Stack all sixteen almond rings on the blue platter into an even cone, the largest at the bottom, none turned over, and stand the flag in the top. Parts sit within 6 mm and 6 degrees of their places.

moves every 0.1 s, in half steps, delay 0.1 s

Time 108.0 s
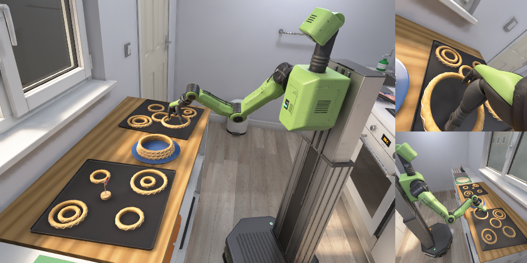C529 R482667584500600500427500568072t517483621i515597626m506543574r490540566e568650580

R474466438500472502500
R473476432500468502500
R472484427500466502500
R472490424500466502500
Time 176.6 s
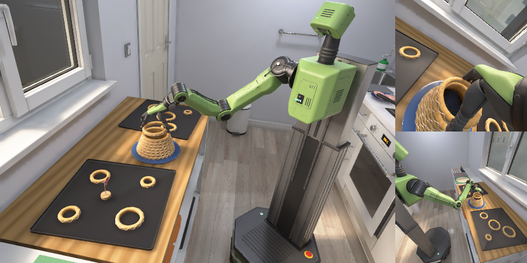C529 R462652527497600499404498528096t515482619i521608623m504610623r488605622e544637556

hold
hold
hold
hold
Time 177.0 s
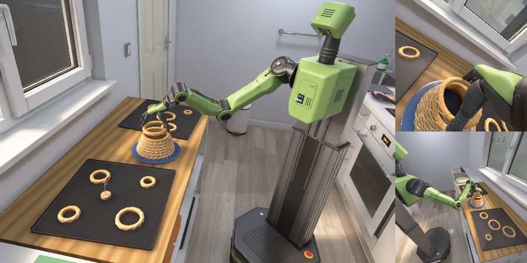C529 R462651528497600499404498528096t515482619i521608623m504610623r488605622e543637556

hold
R501512504500502500500
R501524508
R501528508
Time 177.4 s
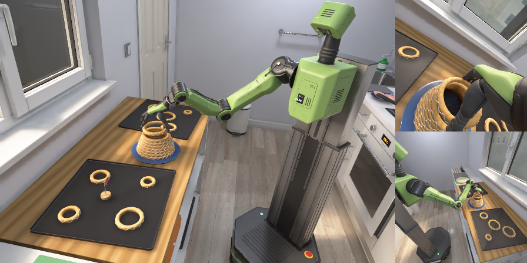C529 R462652528497600499404498529096t515482619i521608623m504610623r488605622e544637557

R500522502
R502512500
hold
hold
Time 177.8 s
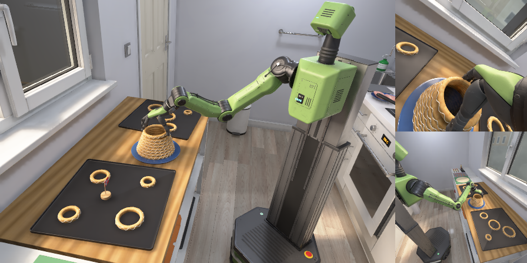C529 R462657529497600499404498529096t515482619i521609623m504610623r488605622e545639558

hold
Rt500503501i500497501m500499500r500498501
Rt501500500i500501500m500501500r500501500
Rt500498499i500502499m500502499r500502499
Rt498497498i500503498m500503498r500503498
Rt504496498i500506497m500504497r500504498
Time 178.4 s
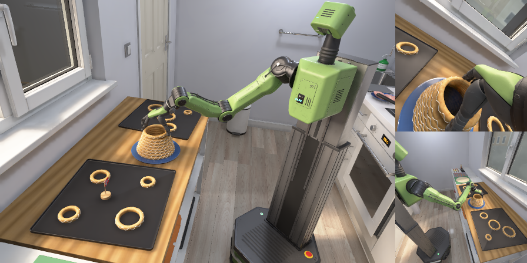C529 R462657529497600499404497529096t516480619i521610623m504611622r488606622e546639558

Rt504493496i500514491m500508495r500512493
Rt498492494i500515489m500508495r500510494
R498500498t494496497i500513491r500509494
Rt497500499i501505495r500506496
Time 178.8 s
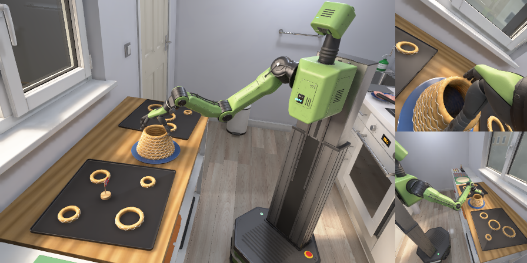C529 R462657529497600499404498529096t518473615i521620617m504618617r487616616e546639558

Ri500498500
R500490500m500501500
R500474500
R502462500500502500500
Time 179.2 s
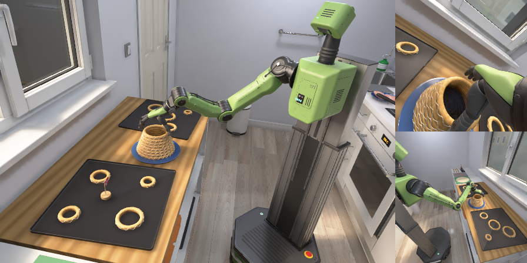C529 R462656529497600499404498529096t515473614i521622614m504621616r487622612e545638558

R502458500
R500466500
R500486500
hold
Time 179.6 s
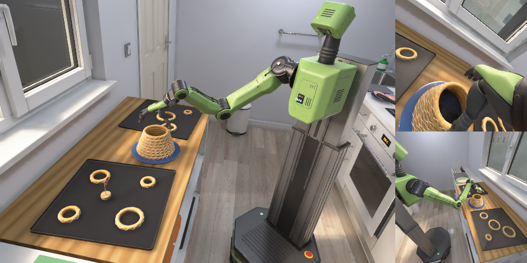C529 R462648529497600499405498530096t515473614i521621614m504622616r487622612e543636557

hold
B502500496
B508500486
B516500471
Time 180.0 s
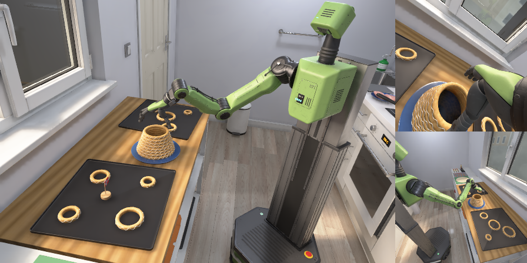C529 R462648529497600499405498531096t515473614i521621614m504622616r487622612e542635557

R496502501500502500500 B524499456
B531498444
R498502502 B536498436
B538498432
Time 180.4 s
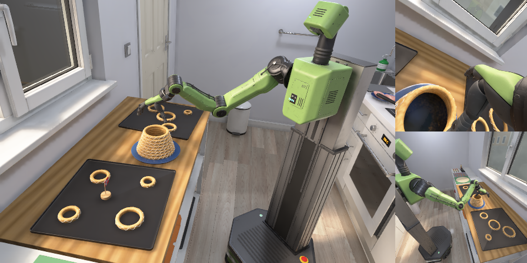C529 R455648547497600499410497543096t515473614i521621614m504622616r487622612e539635565

R500500500 B538498431
B537498433
B534498439
B529498447
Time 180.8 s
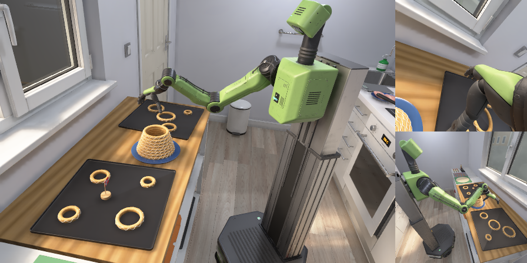C529 R449648578497600500421498561096t515473614i521621614m504622616r487622612e534635578

B521499461
R502498498 B513499477
B506499491
R503498496
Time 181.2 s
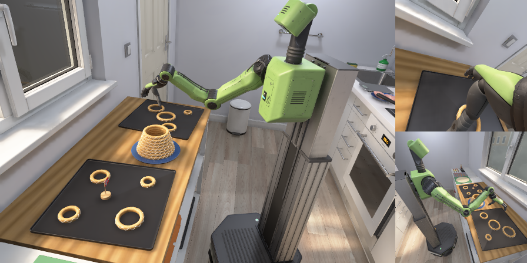C529 R448648597497600500429498570096t515473614i521621614m504622616r487622612e533635586

hold
hold
hold
R505512509500504500500t500503502i500496503m500496503r500496502 B500500500
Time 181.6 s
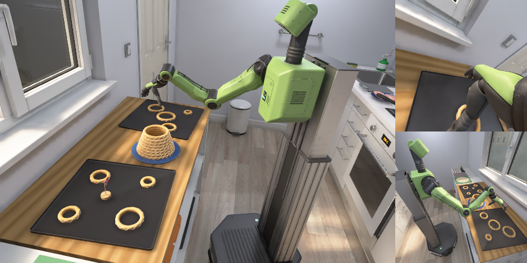C529 R449648597497600500429498570096t515473614i521621614m504622616r487622612e533636586

R511526520500508500500t500504502i500498501m500498500
R518540533502510498500t500514506i500492503m500495501
R523550541502512498500t500503502i500499501m500499501r500499501
R524560546502516498500t500508504i500494503m500496502
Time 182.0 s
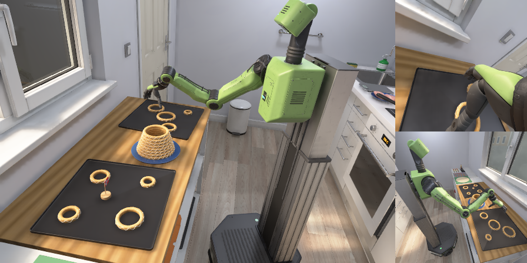C529 R451653601498600501432498574096t515477616i521618616m504619617r487618614e536637588

R527564550502518498500t501516505i500490504m500494502
R526562548502516498500t500497499i500501500m500500501
R522554543502512498500t500491496
R519542535502510498500
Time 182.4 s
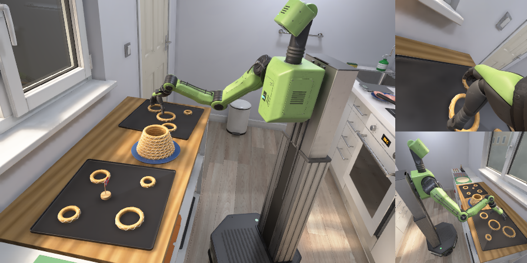C529 R456667612499600502442497581096t515490622i521610620m504614619r488618615e543640593

R515532526500508498500
R508514513
R503504505
hold
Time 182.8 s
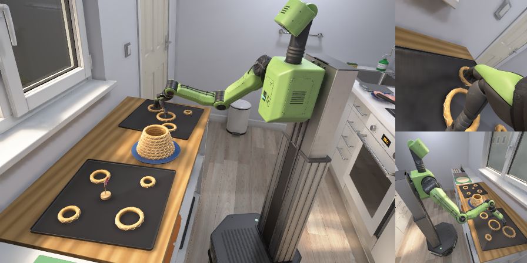C529 R459674617501600503447498585096t515477617i521617617m504617619r488618615e546640595

hold
B500500496
B500500485
B500500474
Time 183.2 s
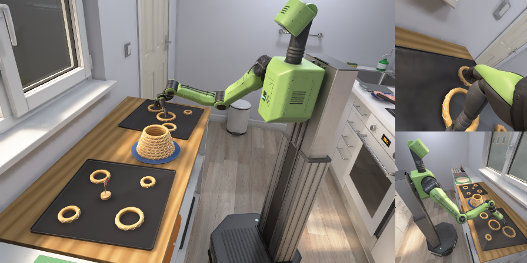C529 R460674619501600503447497585096t515477616i521617617m504617619r488618615e547640596

R502500500500500500500 B500500476
B500500489
hold
hold
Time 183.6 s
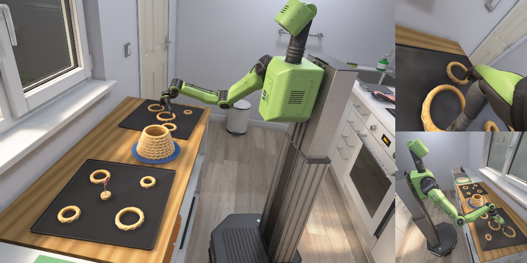C529 R467674627501600503452498588096t515477616i521617617m504617619r488618615e552640599

hold
hold
R501500490500496500500
R503498476500494500500
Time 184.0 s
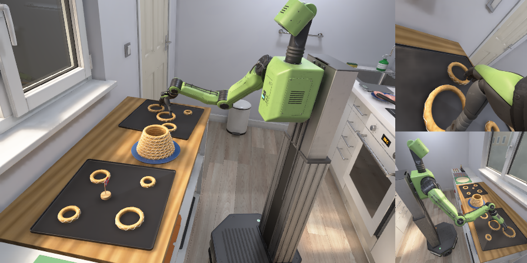C529 R466674626501600503451497587096t515477616i521617617m504617619r488618615e551640599

R504498470500492500500
R502498474500492500500
R502500484
hold
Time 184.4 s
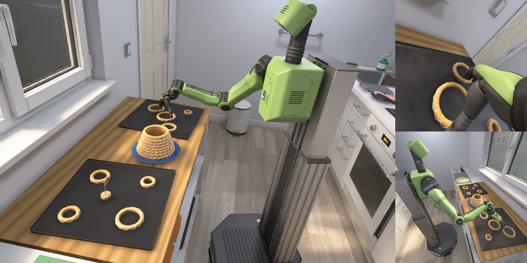C529 R467674621500600503446497584096t515477616i521617617m504617619r488618615e553642598

hold
hold
R498510500500498500500
R498522500500496500500
R500526498500494500500
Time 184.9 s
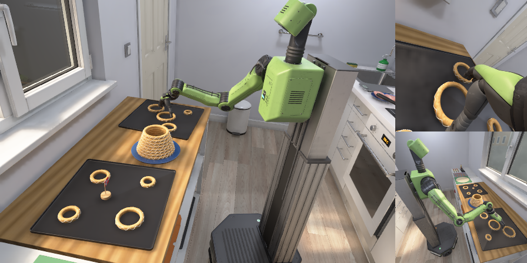C529 R467675620500600503446498584096t515477616i521617617m504617619r488618615e553642598

R500524498
R500524500500496500500
R500522500500496500500
R500514500
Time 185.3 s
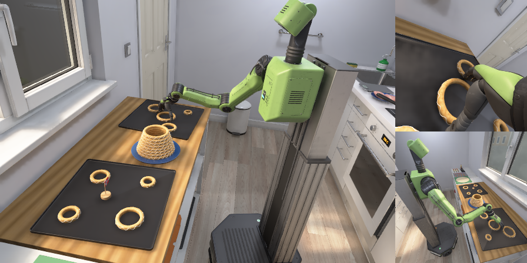C529 R467680620501600503443498582096t515477616i521617617m504617619r488618615e555644597

hold
hold
hold
Rt500508504i500491505m500491505r500492505
Rt500512507i500488507m500487506r500488507
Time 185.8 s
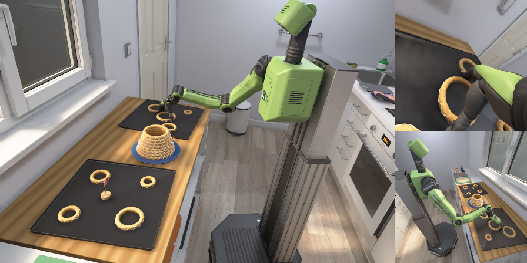C529 R467682620500600503442498582096t515477616i521617617m504617619r488618615e555644596

Ri500488506m500487505r500488506
R500502498500498500500i500495503m500494503r500495503
Ri500498501m500501500r500496501
Rt500511503i500497501m501500500
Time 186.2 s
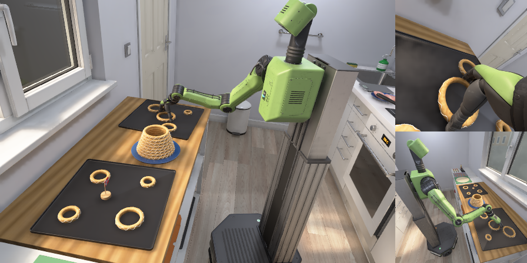C529 R466681620500600504442497581096t515483621i521608623m503609624r488607621e555644597

Rt500515504i500493502m501498500
Rt500516504m500496500
Rr500498501
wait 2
R502496502500502500500
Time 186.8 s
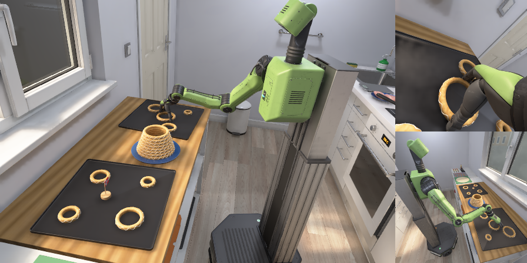C529 R466681620500600504441497581096t515485622i521607624m504608624r488604622e555644597

R500488502500504500500
R500480502500504500500
R500474500500504498500
R500474498500504498500
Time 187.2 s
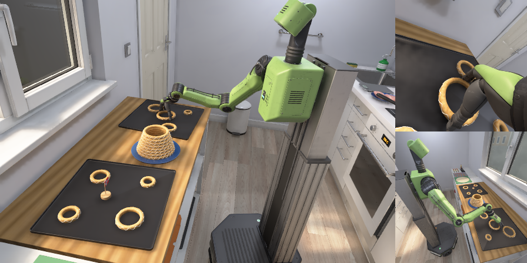C529 R467678620500600503444497582096t514486622i521606624m504608624r488604622e555644597

R500478500500504500500t501510503i500496501
R500486500t501509503i500497501
Rt501508502
Rt501510503r500501500
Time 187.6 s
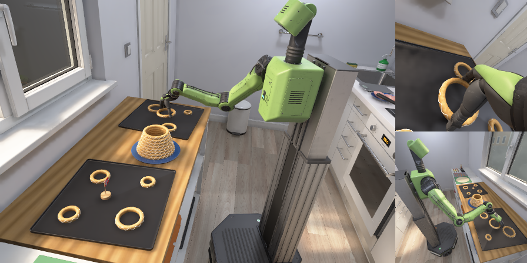C529 R467675620500600503445497584096t515485622i521606624m504608624r488604622e553643598

Rt500512503i499496501
R500500498t500513503
R500494486500496500500t500514504i499495502m500496502
R498486469500490500500
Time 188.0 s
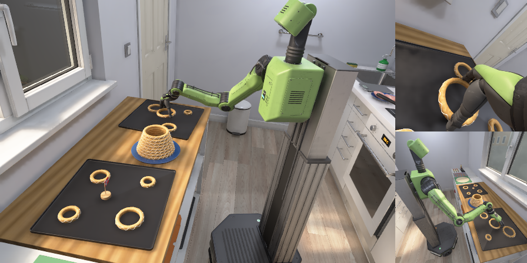C529 R467674620500600503445497583096t515486622i521606624m504608624r488605622e553643597

R499478451500486500500
R498472437500480500500t500496499i501501500m500498500r500499499
R496468423500474500500
R497470433500478500500
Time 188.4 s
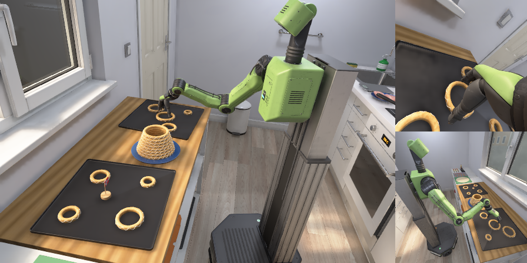C529 R466669608499600503434497575092t515496625i521602625m504603625r488604622e553645595

R497484465500488500500
R497498490
hold
hold
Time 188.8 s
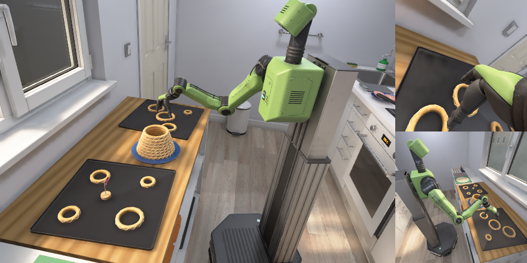C529 R466666602499600503428497570096t515491624i521602625m504603625r488604621e553646591

hold
R500504512500504500500t500495498i500506497m500506499r500506499
R500510528500510500500t500486494i500517492m500514494r500513494
R500518544500516500500t499486493i500516492
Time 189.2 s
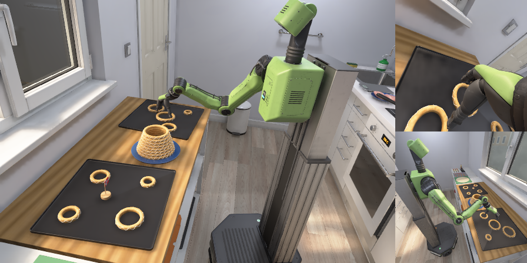C529 R466667603499600503430497571096t515489623i521603625m504606625r488607621e553646592

R499520554500518500500t500490494i500515492m500509495r500509495
R498522558500518500500i500508495
R498520556500518500500i500506496
R501516549500514500500
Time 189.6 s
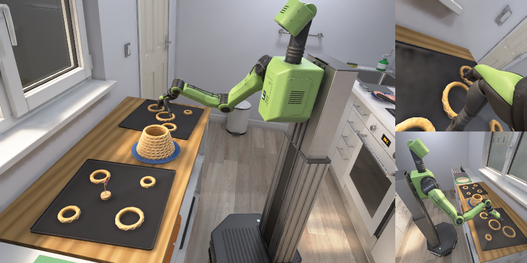C529 R465672615500600503440498580096t515477617i521616620m504618619r487618615e553644595

R501512536500510500500
R501506520500506500500
hold
hold
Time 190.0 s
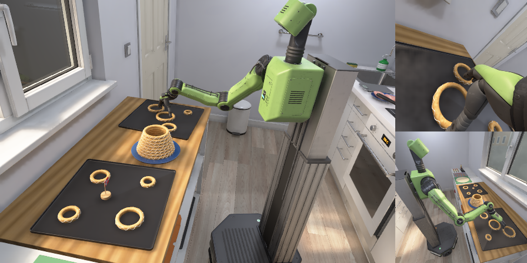C529 R465674622500600503446498584096t515477616i521617619m504618619r487618615e552642597

hold
R503518496500496500500
R503534492500492500500
R503538492500492500500
R501530496500494500500
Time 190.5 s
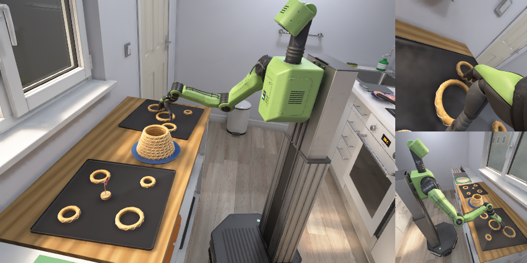C529 R466679621500600503443498582096t515477616i521617619m504618619r487618615e553643597

R500516498500496500500
R500506500
hold
hold
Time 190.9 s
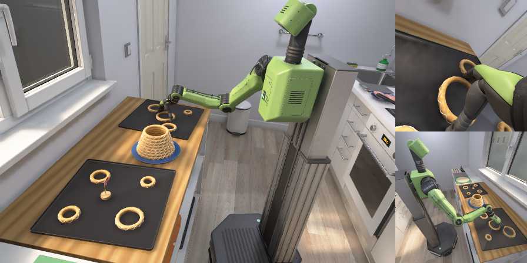C529 R466682620500600503441497581096t515477616i521617619m504618619r487618615e555644596

Rt500502501i500493503m500495503r500495503
Rt500511507i500486506m500488507r500487507
Rm500488506r500487506
Rt500510505i500497501m500495503r500494503
Rt500497497m500493501r500496501
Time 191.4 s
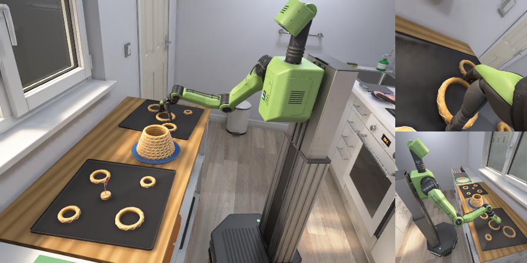C529 R466681620500600504441497581096t515481620i521606624m504609624r488606621e554644596

Rt500508503i500497501m500499500r500496500
Rt500513505i500495502m500497501
Rt500520507i500495502
Rt501519506i500493502m500496501
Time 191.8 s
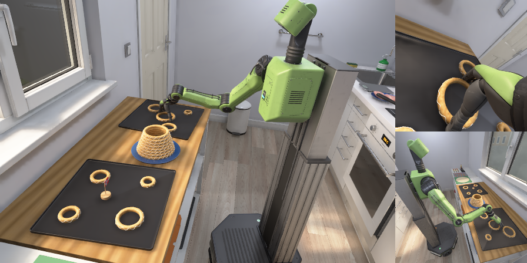C529 R466681621500600504441497581096t514481620i521606624m504608624r488602621e555644596

hold
R500506500t502516505i500491503r500496501
Rt502515504
hold
R502504500
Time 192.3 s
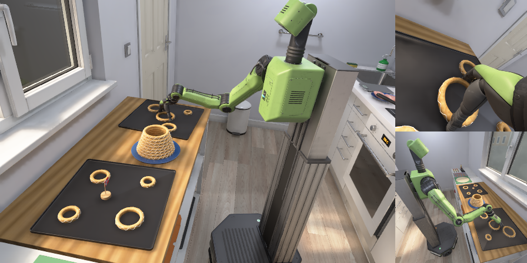C529 R466681620500600503441497581096t514484622i521606624m504607625r488602621e554644596

R502496502500502500500
R502486502500504500500
R500478500
R500476498500504500500
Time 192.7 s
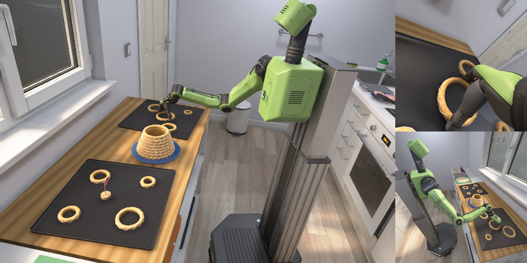C529 R466680620500600503442497581096t516485622i521606624m504606625r488601622e554644597

R500474500500504500500
R500478500500504500500t499513503
R500486500
Rt499511503i500493502
